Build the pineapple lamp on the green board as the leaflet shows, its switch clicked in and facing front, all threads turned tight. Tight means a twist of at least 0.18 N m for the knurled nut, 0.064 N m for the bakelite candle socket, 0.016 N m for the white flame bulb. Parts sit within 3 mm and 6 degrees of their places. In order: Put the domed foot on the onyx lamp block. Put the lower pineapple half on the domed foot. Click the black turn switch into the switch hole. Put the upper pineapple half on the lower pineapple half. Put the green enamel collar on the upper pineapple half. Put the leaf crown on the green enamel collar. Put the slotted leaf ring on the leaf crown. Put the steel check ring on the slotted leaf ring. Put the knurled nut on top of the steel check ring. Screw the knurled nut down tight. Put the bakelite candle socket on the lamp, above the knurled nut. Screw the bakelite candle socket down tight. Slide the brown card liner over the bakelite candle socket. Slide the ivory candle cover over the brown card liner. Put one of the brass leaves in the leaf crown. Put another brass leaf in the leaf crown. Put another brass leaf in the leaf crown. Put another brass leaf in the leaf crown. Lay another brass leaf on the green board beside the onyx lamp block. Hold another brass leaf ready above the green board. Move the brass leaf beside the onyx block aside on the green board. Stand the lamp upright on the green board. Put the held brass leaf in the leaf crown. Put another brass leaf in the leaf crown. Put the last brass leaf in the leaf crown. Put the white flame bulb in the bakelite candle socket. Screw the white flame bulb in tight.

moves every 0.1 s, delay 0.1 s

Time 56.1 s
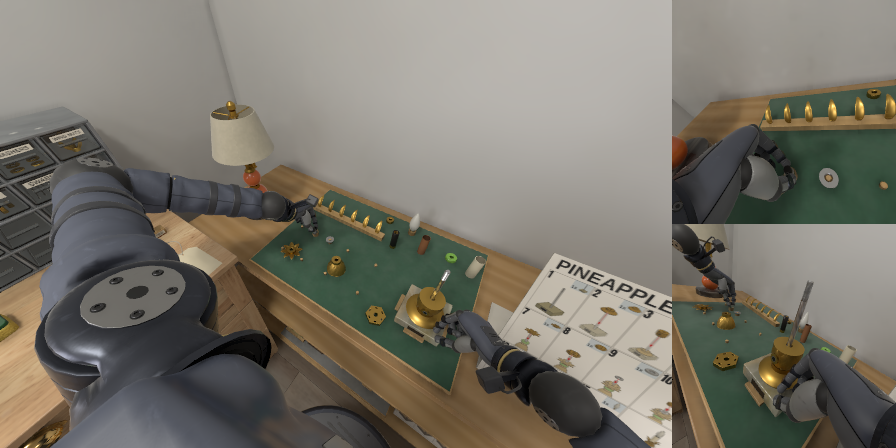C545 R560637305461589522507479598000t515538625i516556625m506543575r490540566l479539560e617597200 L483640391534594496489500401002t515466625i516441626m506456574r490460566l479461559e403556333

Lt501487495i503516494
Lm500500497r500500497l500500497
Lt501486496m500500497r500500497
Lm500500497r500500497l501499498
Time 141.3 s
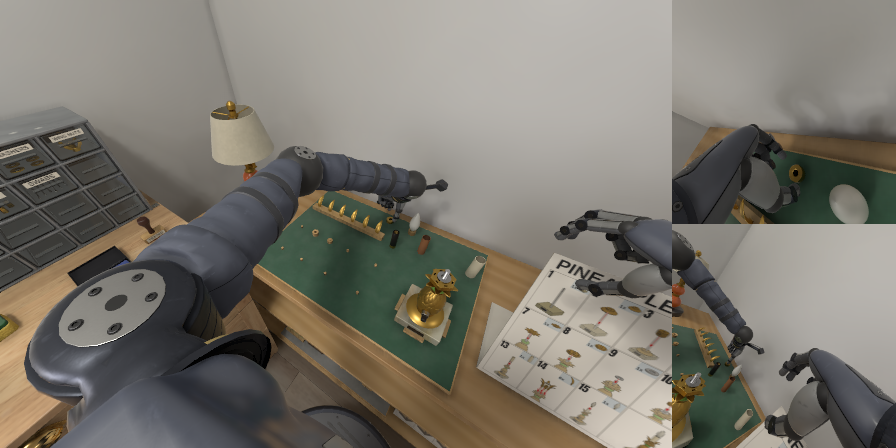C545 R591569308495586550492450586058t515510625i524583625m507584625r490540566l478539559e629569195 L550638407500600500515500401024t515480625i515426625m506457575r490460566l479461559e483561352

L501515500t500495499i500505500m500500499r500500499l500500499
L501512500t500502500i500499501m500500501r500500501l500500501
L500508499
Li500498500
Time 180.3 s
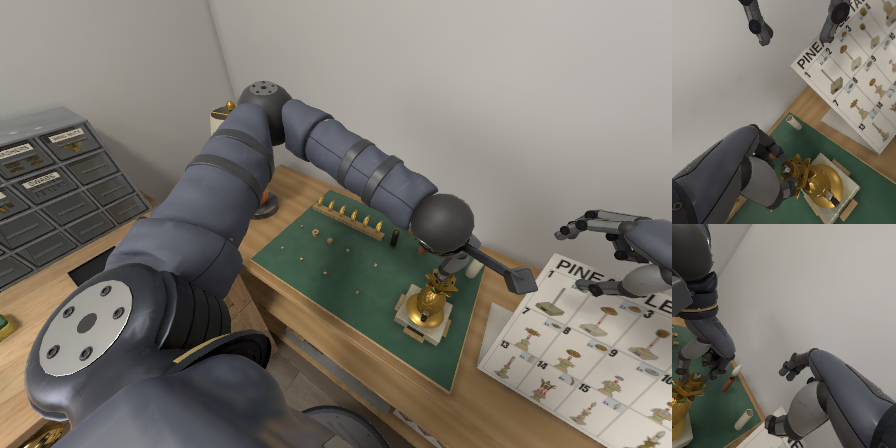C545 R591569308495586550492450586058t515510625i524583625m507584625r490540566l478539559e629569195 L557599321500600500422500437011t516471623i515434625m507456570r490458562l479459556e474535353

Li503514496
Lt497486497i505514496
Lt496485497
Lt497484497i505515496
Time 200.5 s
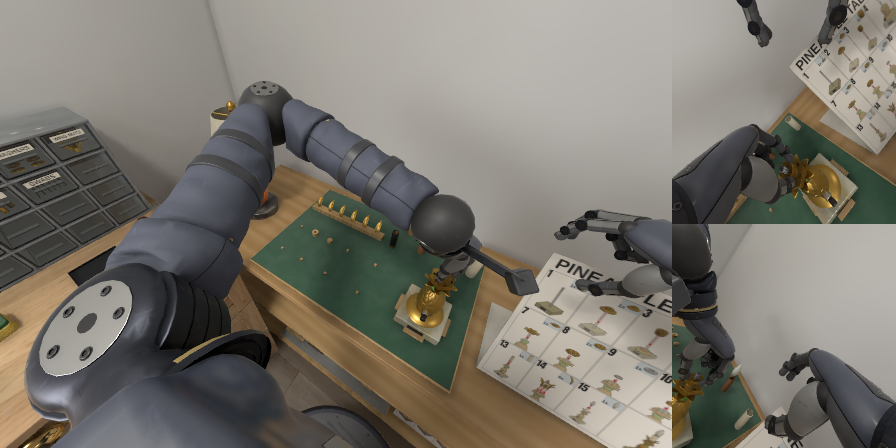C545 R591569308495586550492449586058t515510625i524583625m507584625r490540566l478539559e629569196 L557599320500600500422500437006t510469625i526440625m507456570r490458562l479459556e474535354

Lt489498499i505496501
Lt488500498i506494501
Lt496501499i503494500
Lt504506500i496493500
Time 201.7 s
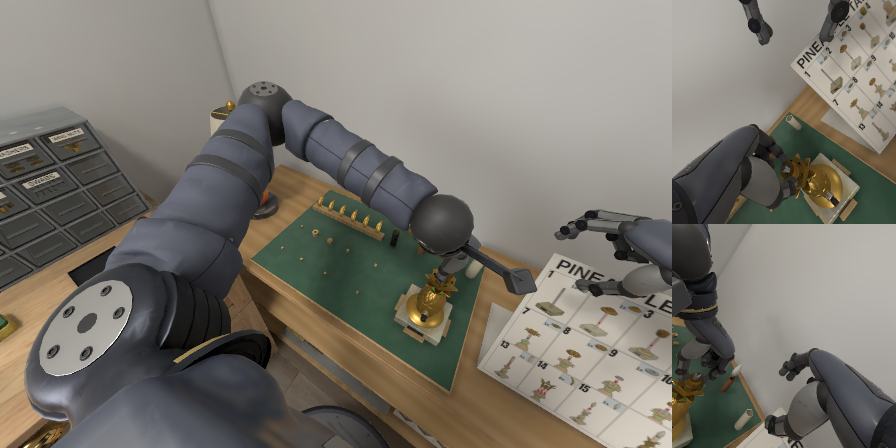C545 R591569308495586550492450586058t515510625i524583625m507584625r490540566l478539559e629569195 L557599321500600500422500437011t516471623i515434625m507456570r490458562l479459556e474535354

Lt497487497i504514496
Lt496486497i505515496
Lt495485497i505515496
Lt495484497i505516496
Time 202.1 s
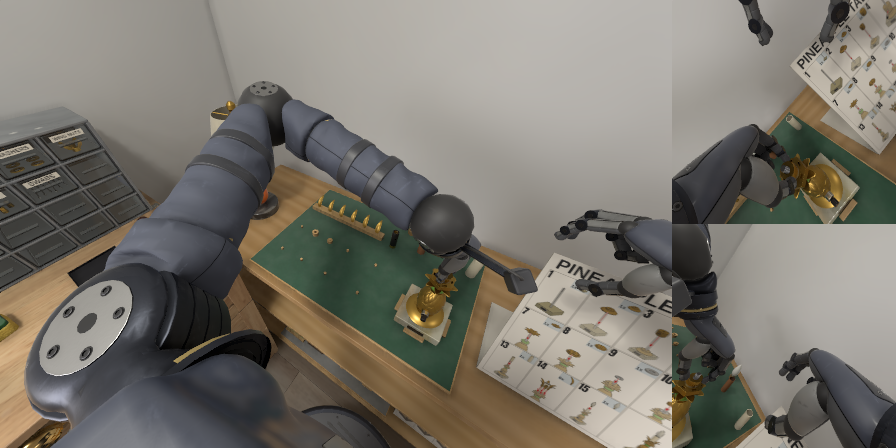C545 R591569308495586550492449586058t515510625i524583625m507584625r490540566l478539559e629569195 L557599321500600500422500437011t514471624i519434626m507456570r490458562l479459556e474535354

Lt495483496
Lt495482497i501516496
Li499514496
Lt490497499i504500500
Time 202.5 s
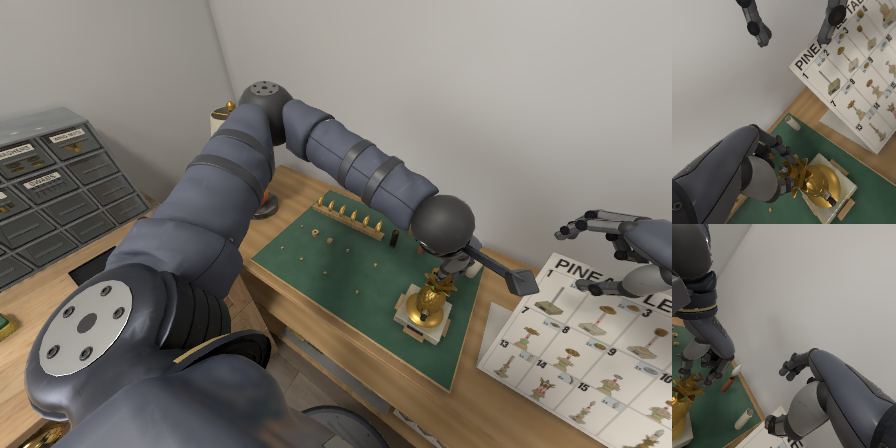C545 R591569308495586550492449586058t515510625i524583625m507584625r490540566l478539559e629569196 L557599320500600500422500438004t509468625i527442625m507456570r490458562l479459556e474535354

Lt489501498i506495500
Lt490503499i505492501
Lt500504499i500492500
Lt509508500i491491501
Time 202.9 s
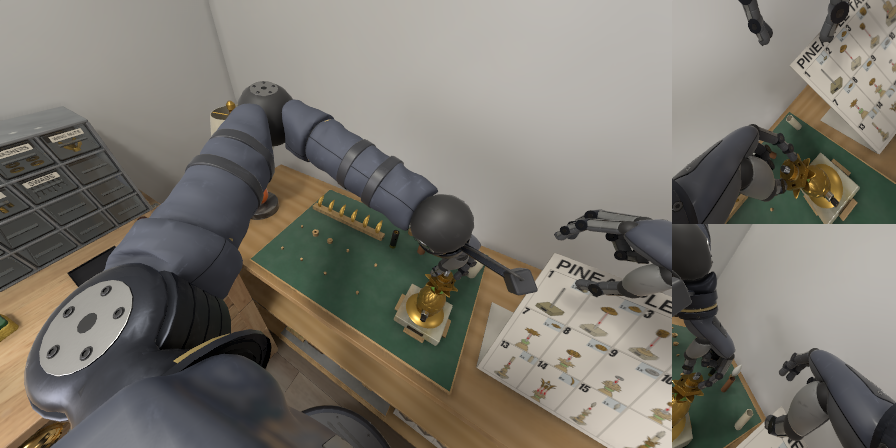C546 R591569308495586550492450586058t515510625i524583625m507584625r490540566l478539559e629569195 L557599321500600500422500437006t498468624i532438625m507456570r490458562l479459556e474535353

L500500499t516508500i485492501
Lt515506500i485495500
Lt509498499i492503499
Lt504490498i498510498
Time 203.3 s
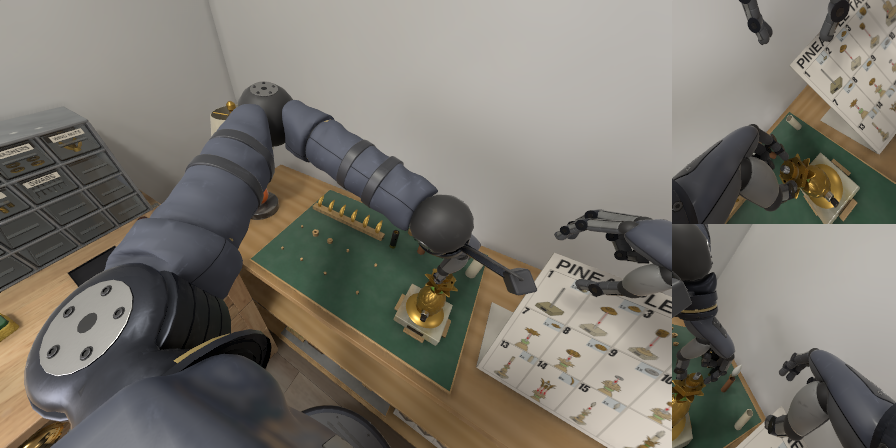C545 R591569308495586550492449586058t515510625i524583625m507584625r490540566l478539559e629569195 L557599321500600500422500437018t515476624i516430625m507456570r490458562l479459556e474535354

Lt502485497i502515497
Lt498486497i502514497
hold
Lt497487497i503514497
Lt496486496i504514496
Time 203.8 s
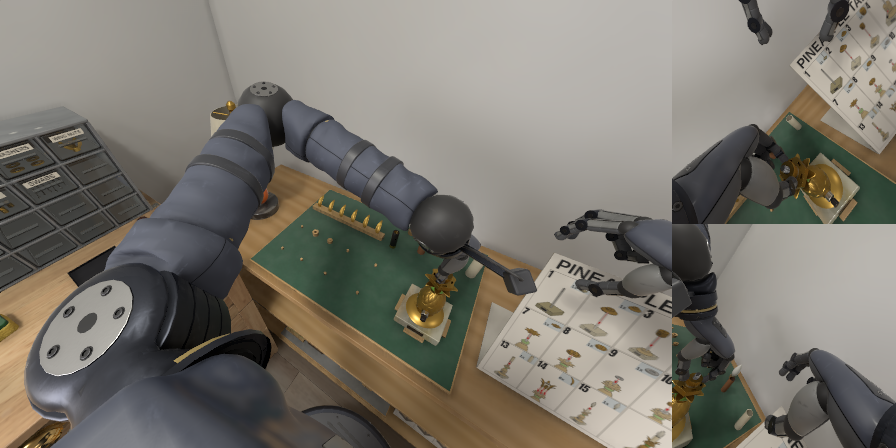C545 R591569308495586550492449586058t515510625i524583625m507584625r490540566l478539559e629569195 L557599321500600500422500437011t515471624i515434625m507456570r490458562l479459556e474535354

Lt495485497i505514496
Lt495484497i505515496
Lt495483497i504515496
Lt495482497i502515496
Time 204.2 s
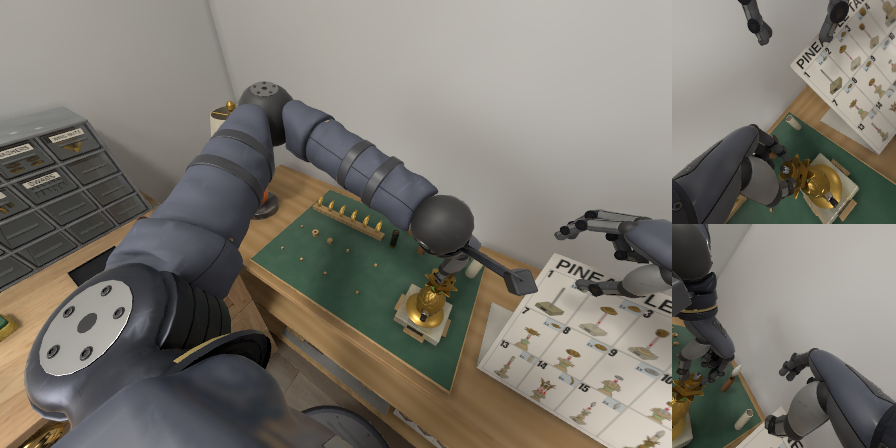C545 R591569308495586550492449586058t515510625i524583625m507584625r490540566l478539559e629569195 L557599321500600500422500437010t512471624i521436625m507456570r490458562l479459556e474535354

Li500514496
Lt490495498i504501500
Lt489499498i506497500
Lt489501499i506495501
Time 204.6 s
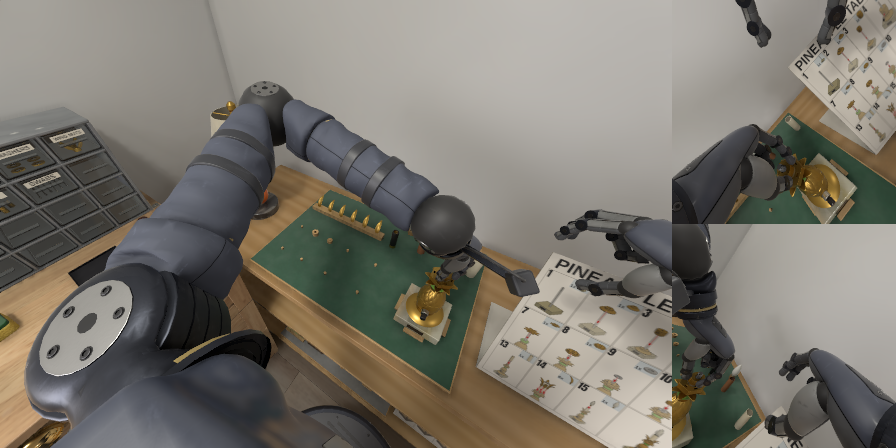C545 R591569308495586550492449586058t515510625i524583625m507584625r490540566l478539559e629569196 L557599320500600500422500438002t507466625i527443624m507456570r490458562l479459556e474535354

Lt497502499i502495500
Lt506506500i494493500
Lt514508500i487492500
Lt516507500i484494500
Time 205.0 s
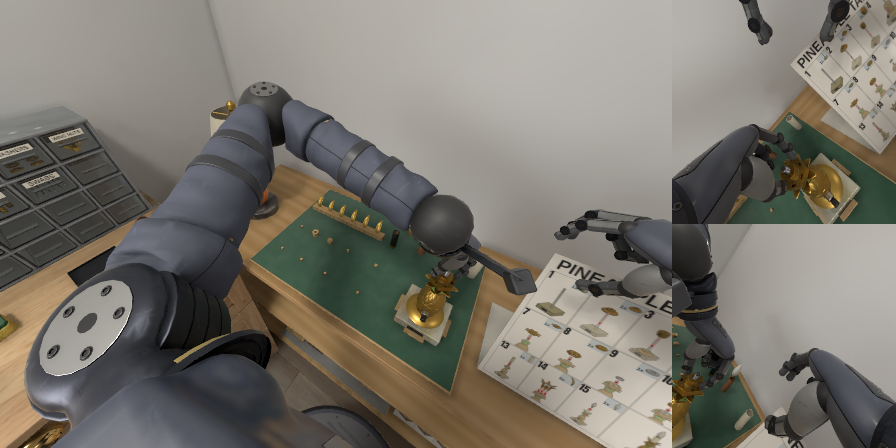C545 R591569308495586550492450586058t515510625i524583625m507584625r490540566l478539559e629569195 L557599321500600500422500437009t500470624i530436625m507456570r490458562l479459556e474535353

Lt512502499i489499500
Lt506494499i496507499
Lt502487498i501514498
Lt501485497i502515497
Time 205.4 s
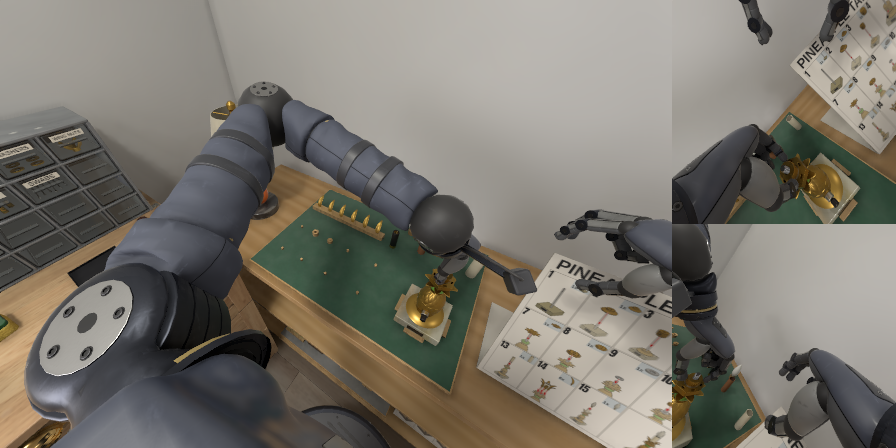C545 R591569308495586550492450586058t515510625i524583625m507584625r490540566l478539559e629569195 L557599321500600500422500437015t516474623i515432625m507456570r490458562l479459556e474535353

Lt498487497
Lt497487496i503513496
Lt496486496i504514496
Lt496485497i505514496
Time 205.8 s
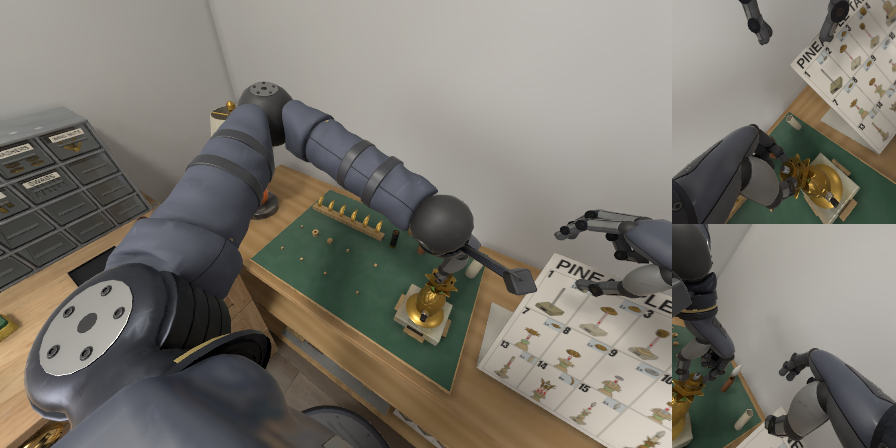C545 R591569308495586550492449586058t515510625i524583625m507584625r490540566l478539559e629569195 L557599321500600500422500437011t515471624i516434625m507456570r490458562l479459556e474535354

Lt495484497i505515496
Lt495483497i504515496
Lt495483497i502515496
Lt496482496i500514496
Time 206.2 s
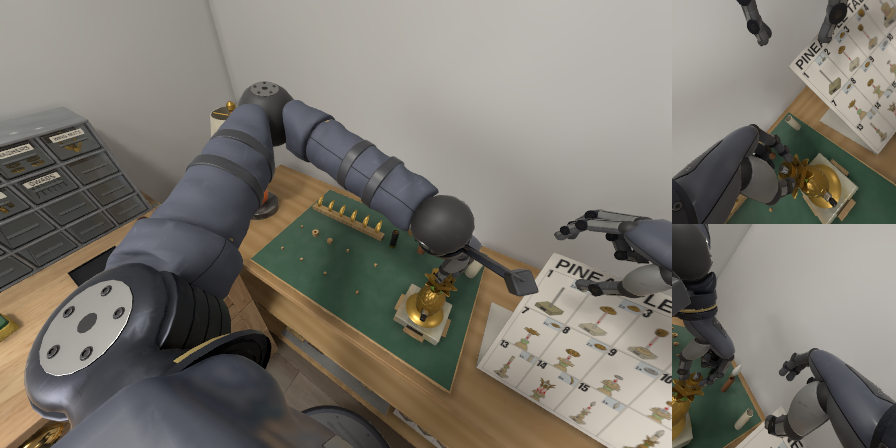C545 R591569308495586550492449586058t515510625i524583625m507584625r490540566l478539559e629569195 L557599320500600500422500437007t511470625i524438625m507456570r490458562l479459556e474535354

Li499513496
Lt497490498i500506498
Lt492498499i504498500
Lt488502499i506493502
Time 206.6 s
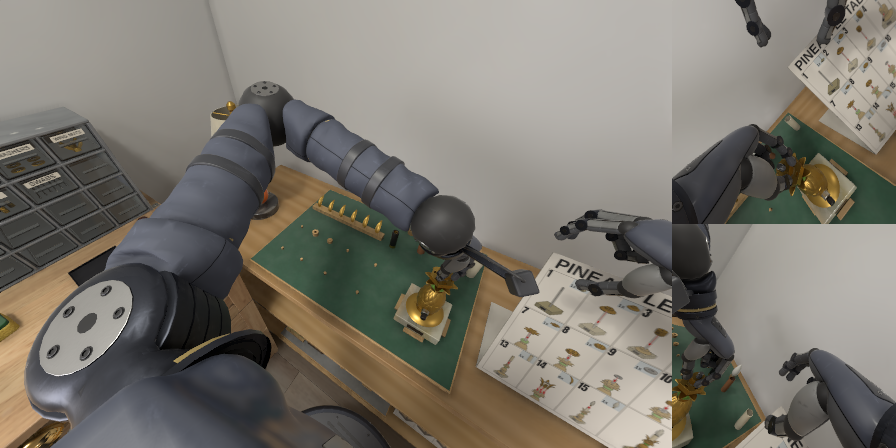C545 R591569308495586550492449586058t515510625i524583625m507584625r490540566l478539559e629569196 L557599320500600500422500438000t508465625i527445624m507456570r490458562l479459556e474535354

Lt491503499i504492502
Lt501505499i497491501
Lt511508500i490491500
Lt515508500i486493500
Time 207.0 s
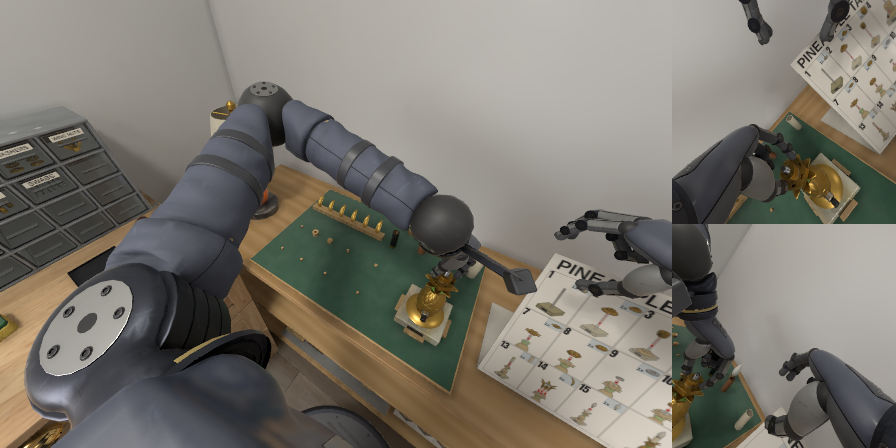C546 R591569308495586550492450586058t515510625i524583625m507584625r490540566l478539559e629569195 L557599321500600500422500437010t501470624i529435625m507456570r490458562l479459556e474535353

Lt499499500i501501500
Lt501500500i499500500m500500502r500501501l500500501
Lt505502500i495499500m500501504r500501503l500500502
Lr500501503
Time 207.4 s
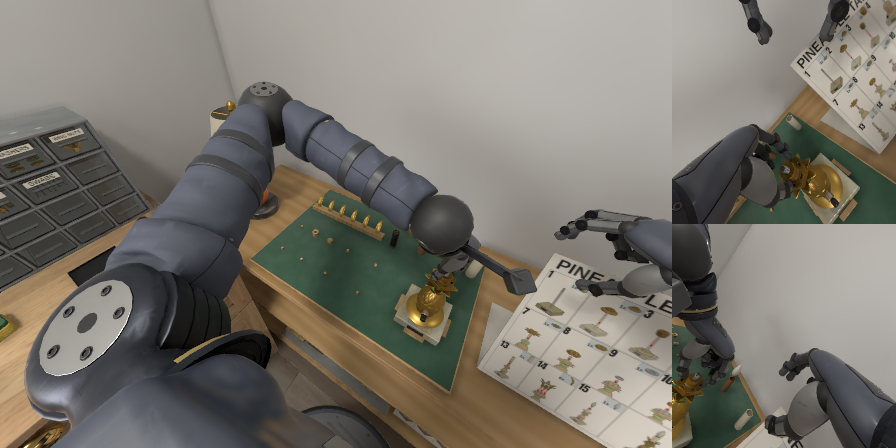C545 R591569308495586550492450586058t515510625i524583625m507584625r490540566l478539559e629569195 L557599321500600500422500437015t508473624i523432626m507456571r490459563l479459556e474535353

Lt505494500i494502500l500502503
Lt502495500i498504500r500500501
Lt501495500i499505500
Lt501501500i500506500
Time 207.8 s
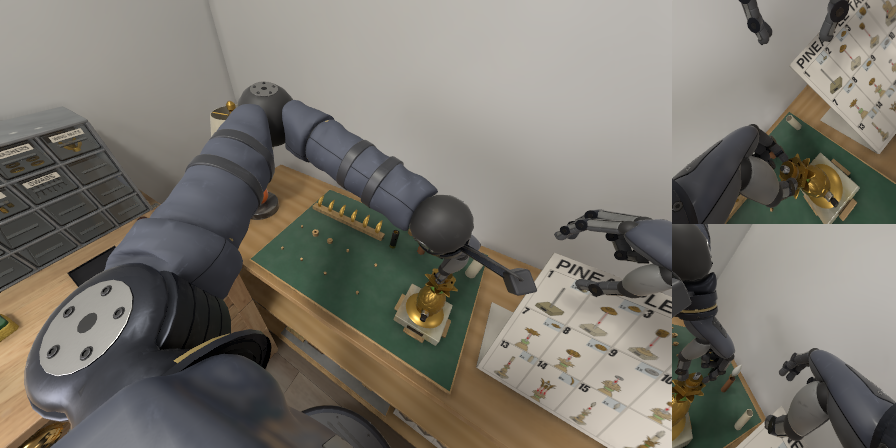C545 R591569308495586550492449586058t515510625i524583625m507584625r490540566l478539559e629569195 L557599321500600500422500437013t515473625i515432626m507457574r490460566l478461559e474535354

Lt501496499i500504499
Lt501491498i501508498m500500498r500500498l501499498
Lt501486496i501511496m500500497r500500497
Lm500500497l501499497
Lt501487497i502512497m500500497r500500497
Lm500500497r500500497l500500498
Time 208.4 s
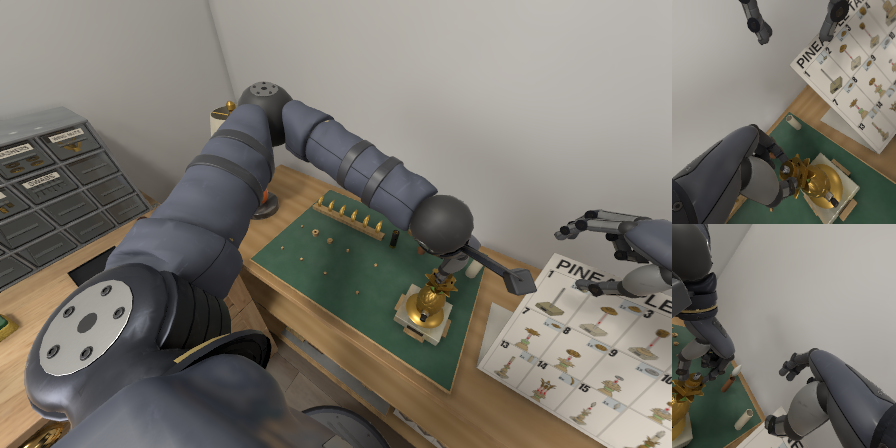C545 R591569308495586550492450586058t515510625i524583625m507584625r490540566l478539559e629569195 L557599321500600500422500437011t515472624i515434625m507457572r490460564l479460558e474535354

Lm500500497r500500497l500500498
hold
Lm500500497r500500497l500499498
hold
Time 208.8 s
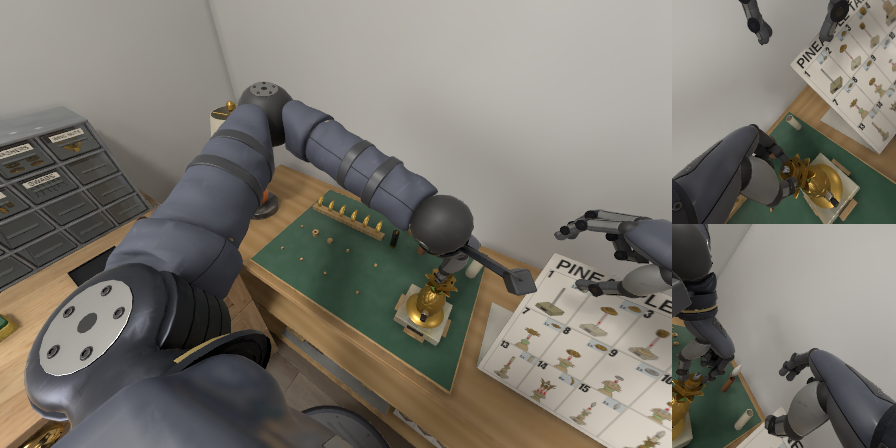C545 R591569308495586550492450586058t515510625i524583625m507584625r490540566l478539559e629569195 L557599321500600500422500437011t515471624i516434626m507457568r490460560l479460555e474535354

Lm500500497r500499497l500499498
hold
Lm500499498l500499498
Lr499499499
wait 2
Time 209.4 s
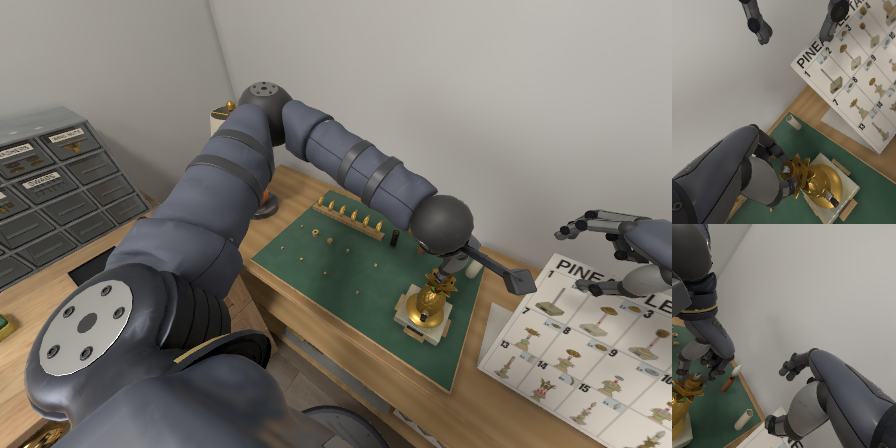C545 R591569308495586550492450586058t515510625i524583625m507584625r490540566l478539559e629569195 L557599321500600500422500437012t515471624i516434626m507455563r490458556l478458551e474535354

Lm500499499r500498499
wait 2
Lt501493498i501507498m500501501r500501501l500500501
Lt500504500i500496500m500501503r500501502
Lt500505500i500495500r500501503l500501502
Lm500500503l501501502
Lt501502500i499498500r500501502l501501502
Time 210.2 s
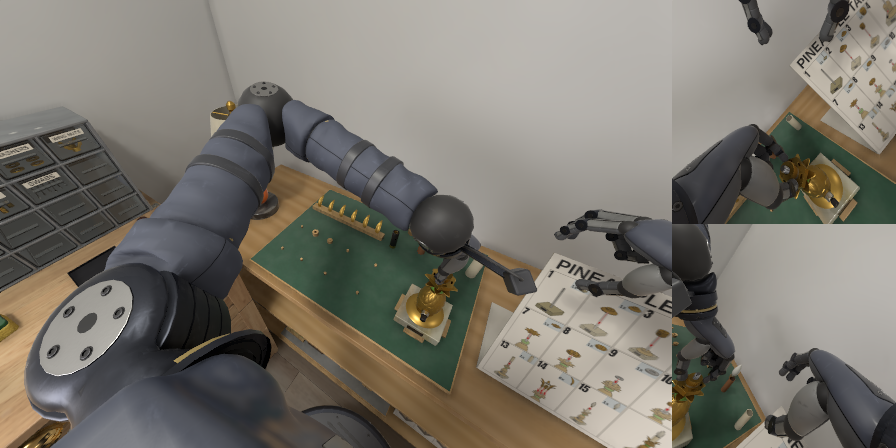C545 R591569308495586550492450586058t515510625i524583625m507584625r490540566l478539559e629569195 L557599321500600500422500437017t515475624i516430626m507456565r490458558l478459553e474535354

Lm500500502r500501502
Lt502499500i499501500m500500502l500500501
Lt501495499i500505499l500500501
Lt501488498i501512498r500500501
Lt500484497i502516497m500500501
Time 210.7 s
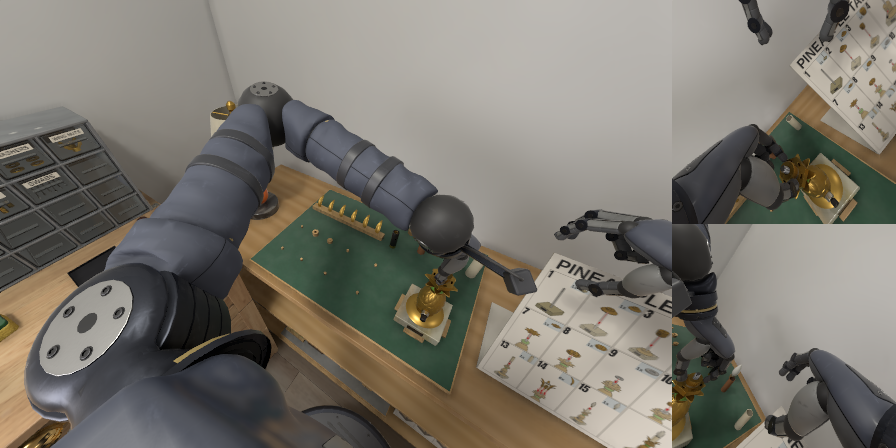C545 R591569308495586550492450586058t515510625i524583625m507584625r490540566l478539559e629569195 L557599321500600500422500437014t516473624i515432625m507456568r490459560l478459555e474535354

Lt497486497i502514497l501500501
Li503514497r500500501
Lt497486497i504514497
Lt496485497i505514496m500500501
Lt495484497i505515496
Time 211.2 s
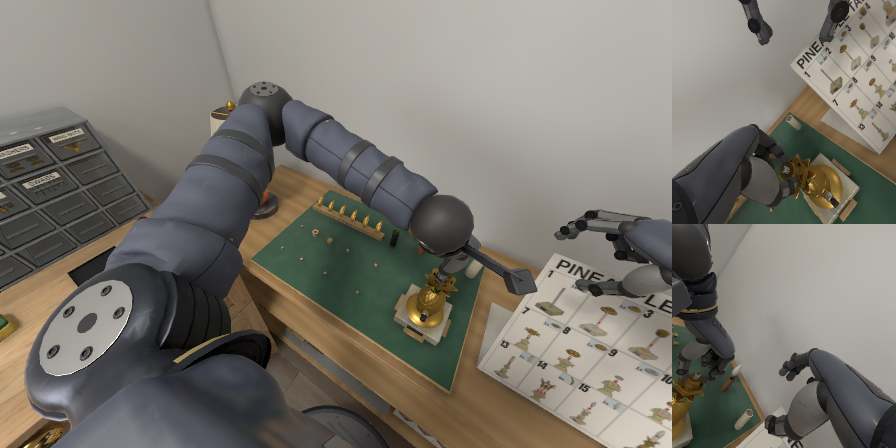C545 R591569308495586550492449586058t515510625i524583625m507584625r490540566l478539559e629569195 L557599321500600500422500437011t515472624i516434626m507456569r490459562l479459556e474535354

Lt494483497i504515496
Lt495482497i503516496
Lt495482497i501515496
Lt496482496i499514496
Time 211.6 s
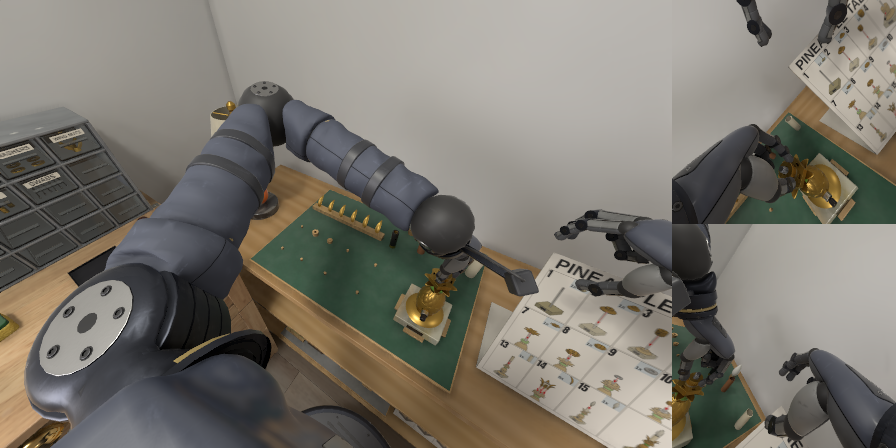C545 R591569308495586550492449586058t515510625i524583625m507584625r490540566l478539559e629569195 L557599320500600500422500437007t511469626i525439626m507456570r490459562l479459556e474535354

Lt490497498i504499500
Lt488501499i505495501
Lt489502499i506493501
Lt498502499i500493500
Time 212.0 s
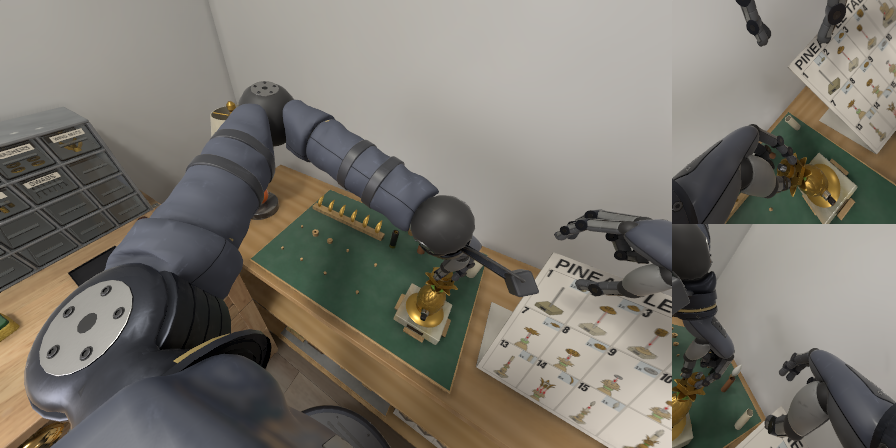C545 R591569308495586550492449586058t515510625i524583625m507584625r490540566l478539559e629569195 L557599320500600500422500438002t505466625i529443625m507456570r490459562l479459556e474535354

Lt508506499i493492500
Lt515508499i486492500
Lt516507500i485495501
Lt511501500i491501500
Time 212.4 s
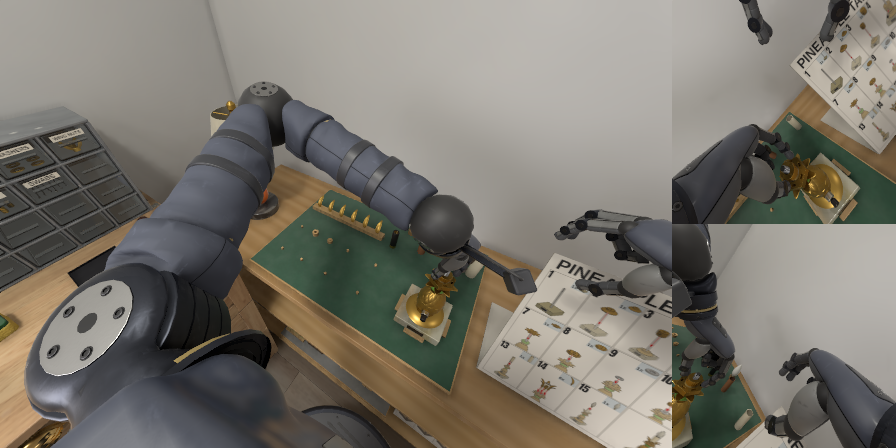C545 R591569308495586550492450586058t515510625i524583625m507584625r490540566l478539559e629569195 L557599321500600500422500437011t503471625i527433626m507456570r490459562l479459556e474535354

Lt505492499i497509499
Lt502485497i501515497
Lt498485497i502515497
Lt497487497
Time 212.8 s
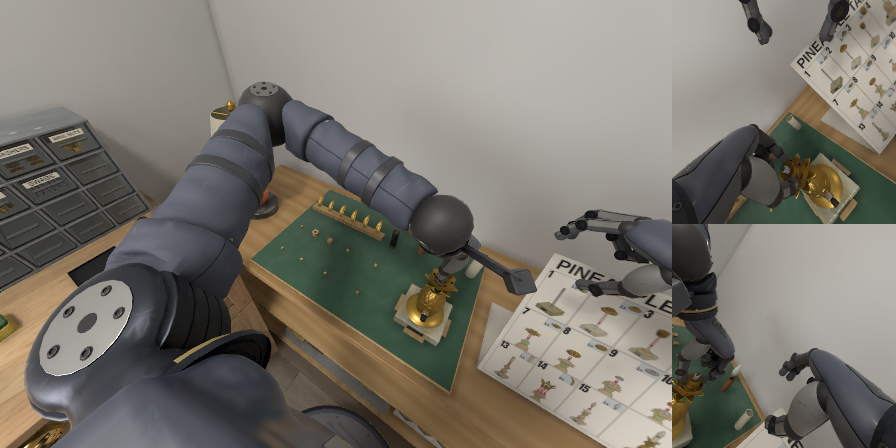C545 R591569308495586550492450586058t515510625i524583625m507584625r490540566l478539559e629569195 L557599321500600500422500437013t516472624i515434626m507456570r490459562l479459556e474535353

Lt497486497i503514496
Lt497486496i504514495
Lt496485496i505515495
Lt495483497i505515496
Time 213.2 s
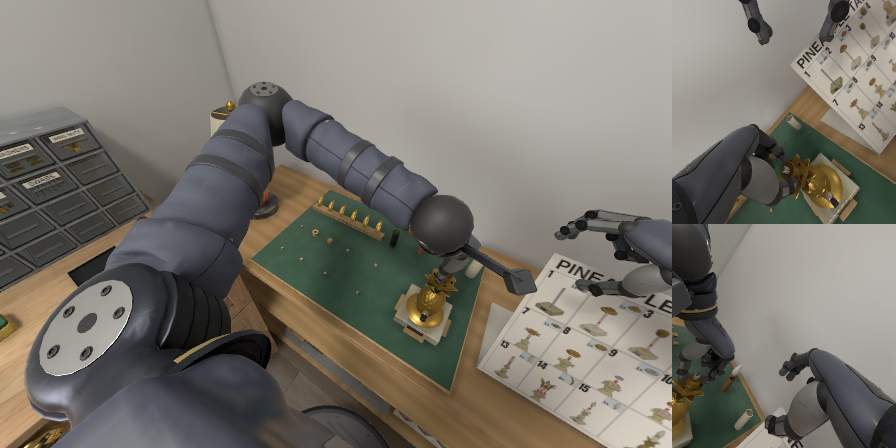C545 R591569308495586550492450586058t515510625i524583625m507584625r490540566l478539559e629569195 L557599321500600500422500437011t515472625i517435626m507456570r490459562l479459556e474535354

Lt495482497i504515496
Lt495482497i502515496
Lt496482497i500514497
Lt490496499i503501501
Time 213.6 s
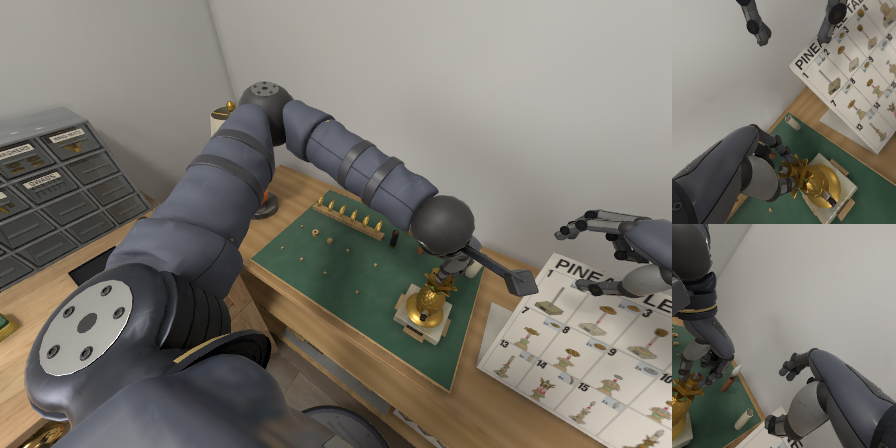C545 R591569308495586550492449586058t515510625i524583625m507584625r490540566l478539559e629569196 L557599320500600500422500438005t510468626i526441625m507456570r490459562l479459556e474535354

Lt489499499i504496501
Lt489501498i506494500
Lt496501499i502495500
Lt504506500i496493500
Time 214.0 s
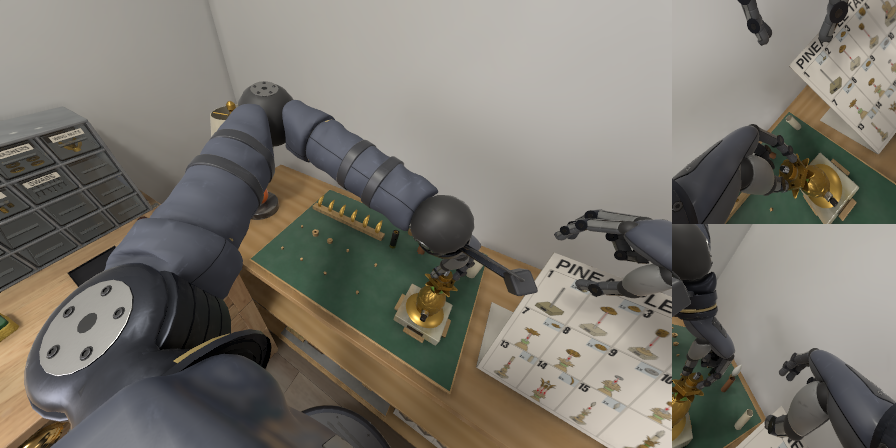C545 R591569308495586550492450586058t515510625i524583625m507584625r490540566l478539559e629569195 L557599321500600500422500437004t499467625i531440626m507456570r490459562l479459556e474535353

Lt513508500i488492500
Lt517507500i485493500
Lt513503499i488498500
Lt507495498i495505499
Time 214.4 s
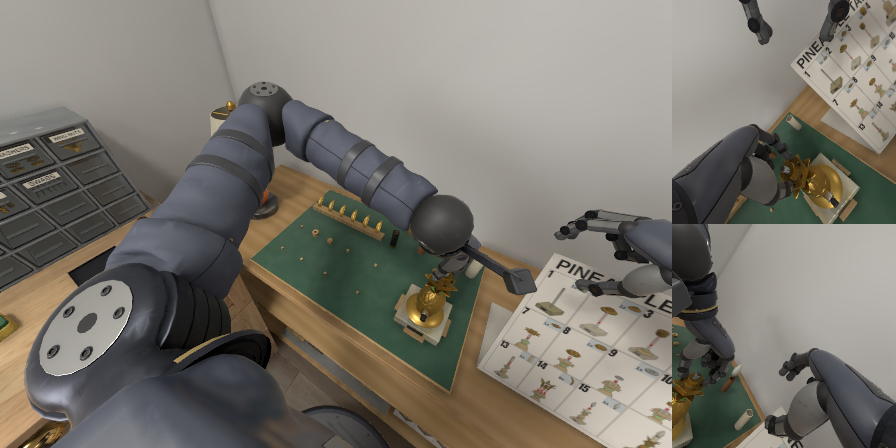C545 R591569308495586550492449586058t515510625i524583625m507584625r490540566l478539559e629569195 L557599321500600500422500437016t510474625i521431626m507456570r490459562l479459556e474535354

Lt503488498i500513498
Lt501485497i502515497
Lt498486497i502514497
Lt497487497
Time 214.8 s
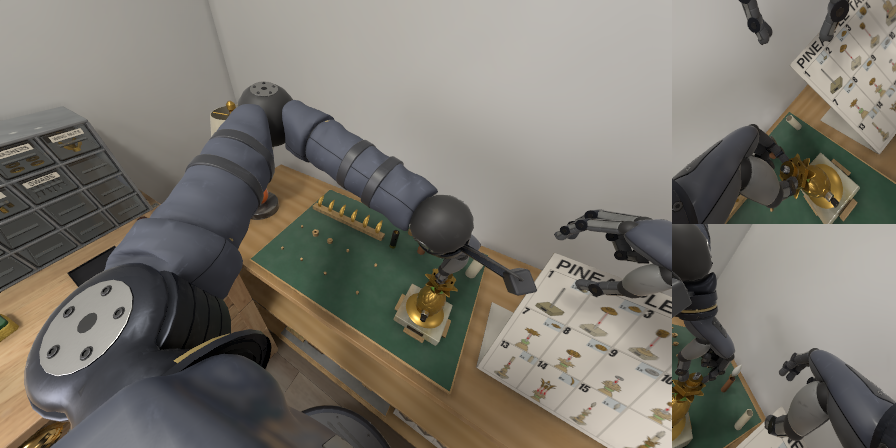C545 R591569308495586550492450586058t515510625i524583625m507584625r490540566l478539559e629569195 L557599321500600500422500437011t516471624i516434626m507456570r490459562l479459556e474535354

Lt496486497i503514496
Lt496485497i504515496
Lt495484497i505515496
Lt495483497i505516496
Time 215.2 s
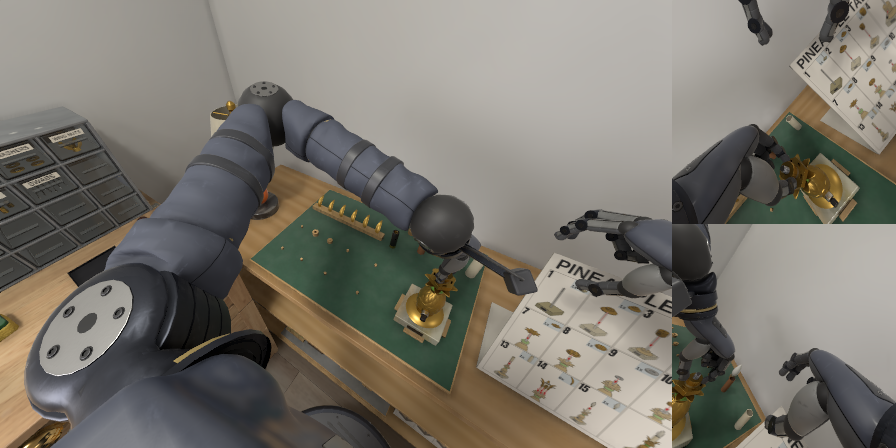C545 R591569308495586550492449586058t515510625i524583625m507584625r490540566l478539559e629569195 L557599321500600500422500437011t513471625i519435626m507456570r490459562l479459556e474535354

Lt495482497
Lt496482497i501515496
Lt497482496i499514496
Lt490496498i505500500
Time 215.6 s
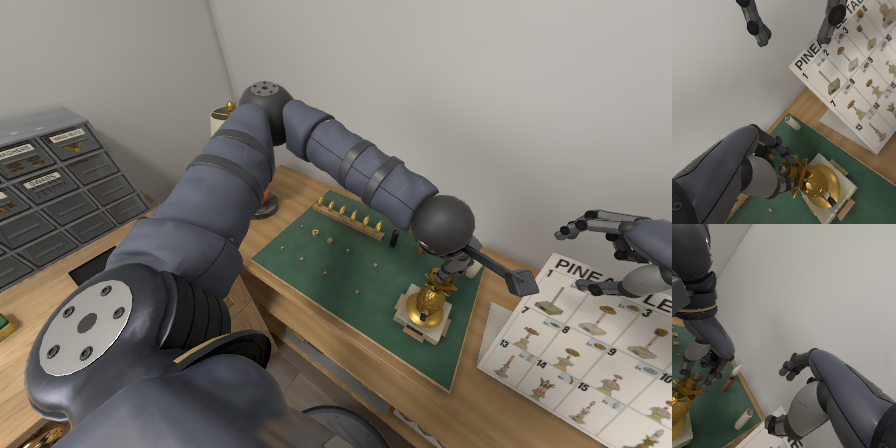C545 R591569308495586550492449586058t515510625i524583625m507584625r490540566l478539559e629569196 L557599320500600500422500438004t509468626i526441625m507456570r490459562l479459556e474535354

Lt488500498i506496500
Lt489501499i505494501
Lt499503499i499493500
Lt509507500i491491501
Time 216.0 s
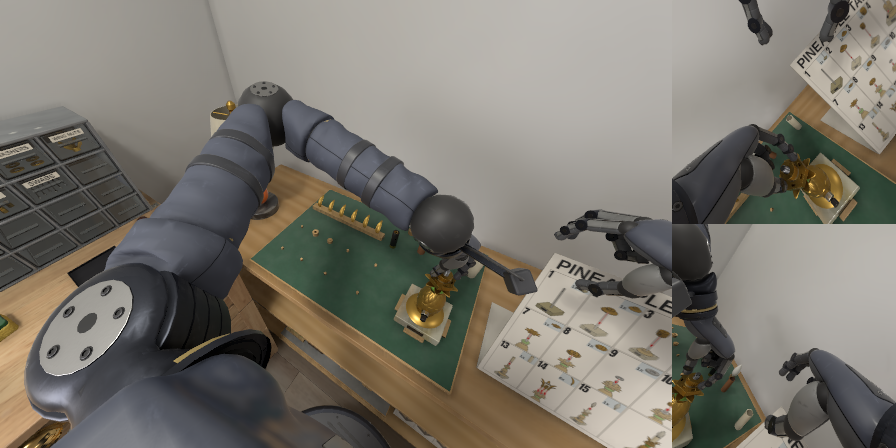C546 R591569308495586550492450586058t515510625i524583625m507584625r490540566l478539559e629569195 L557599321500600500422500437006t497468625i532438626m507456570r490459562l479459556e474535353

Lt516508500i485492500
Lt515506500i486495500
Lt510499499i492502499
Lt504490498i498510499
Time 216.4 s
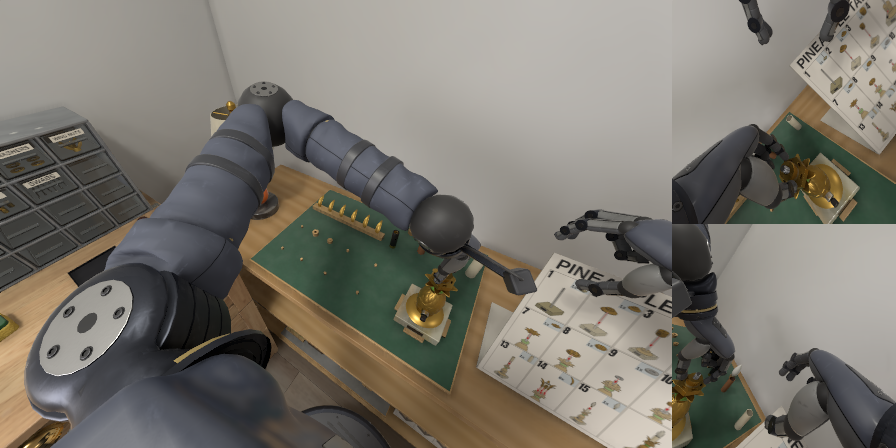C545 R591569308495586550492449586058t515510625i524583625m507584625r490540566l478539559e629569195 L557599321500600500422500437017t514475625i516430626m507456570r490459562l479459556e474535354

Lt501485497i501516497
Lt498486497i502515497
Lt497487497
Lt497486496i504514496
Lt497485497i505514496
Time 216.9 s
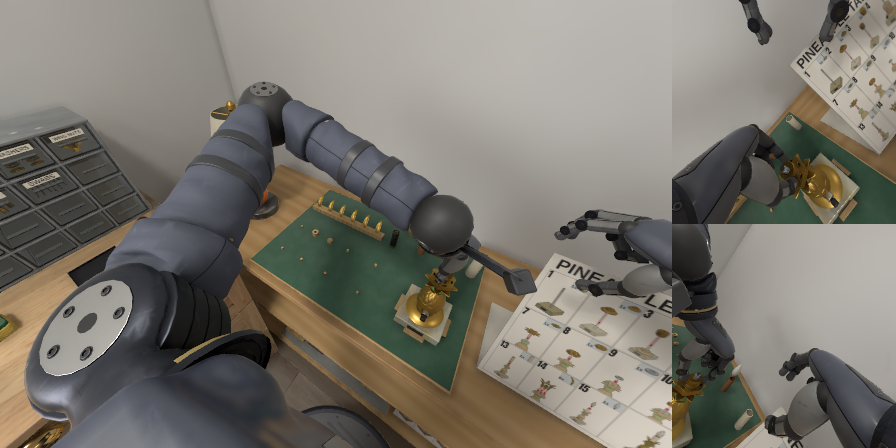C545 R591569308495586550492449586058t515510625i524583625m507584625r490540566l478539559e629569195 L557599321500600500422500437011t515472624i515434626m507456570r490459562l479459556e474535354

Lt496484497i505515496
Lt495483497i504515496
Lt495482497i503516496
Lt495482497i502516496
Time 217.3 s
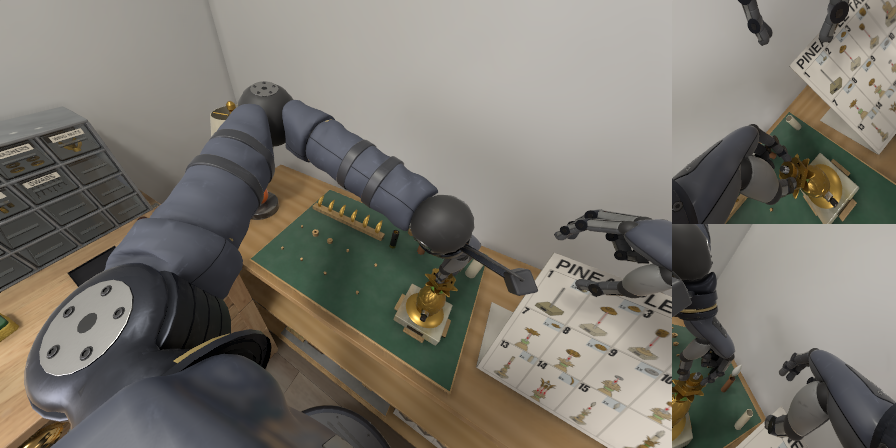C545 R591569308495586550492449586058t515510625i524583625m507584625r490540566l478539559e629569195 L557599321500600500422500437009t512471625i522436626m507456570r490459562l479459556e474535354

Lt496482497i500515496
Lt490495498i504501500
Lt489499498i505496500
Lt489500498i506494500
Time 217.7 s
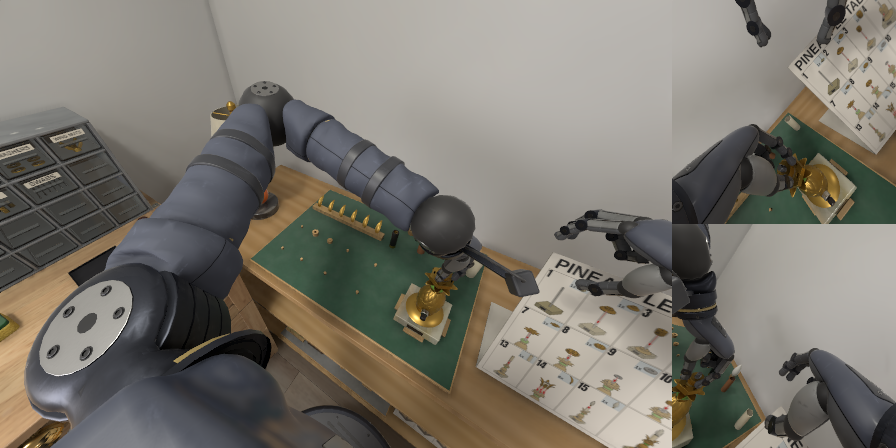C545 R591569308495586550492449586058t515510625i524583625m507584625r490540566l478539559e629569196 L557599320500600500422500438002t507467626i527444625m507456570r490459562l479459556e474535354

L500501503t497502499i502494500
Lt506506500i494492501
Lt514508500i487492500
Lt516507500i484494500
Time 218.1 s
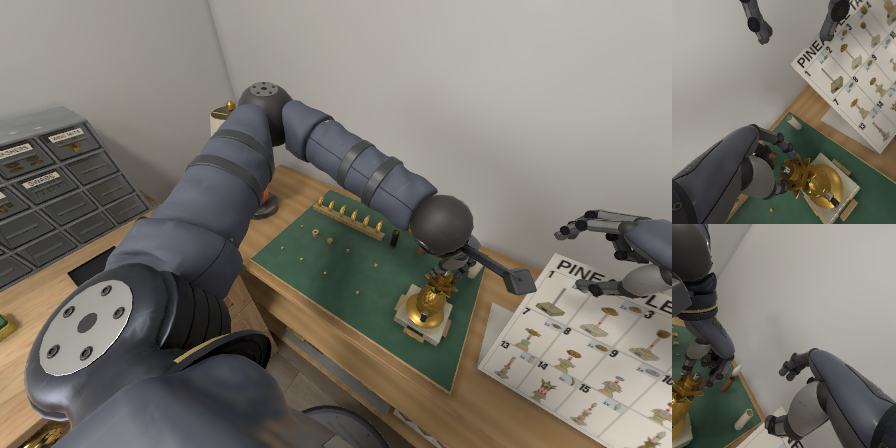C545 R591569308495586550492450586058t515510625i524583625m507584625r490540566l478539559e629569195 L557600321500600500422500437009t500469624i530435626m507456570r490459562l479459556e474535353

Lt511502500i489499500
Lt506494499i496507499
Lt502486498i500514498
Lt501485497i502515497
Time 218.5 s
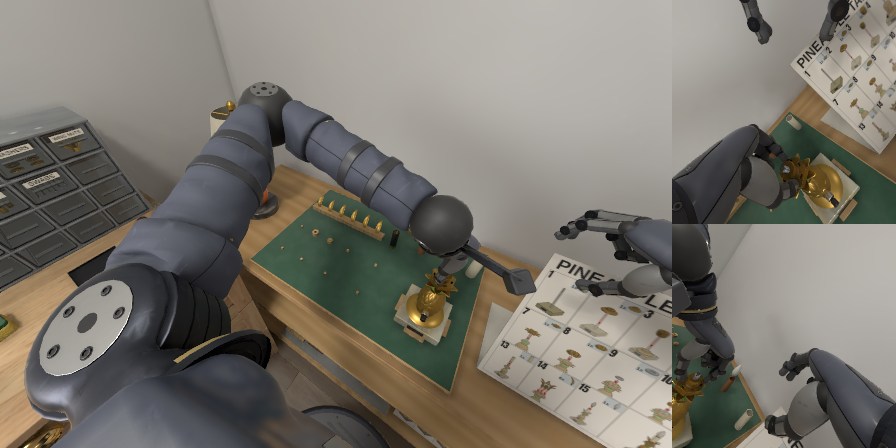C545 R591569308495586550492450586058t515510625i524583625m507584625r490540566l478539559e629569195 L557600321500600500422500437015t516474624i515432626m507456570r490459562l479459556e474535353

Lt498487497i502514497
Lt497487496i503514496
Lt497486496i504514496
Lt496485496i505515496
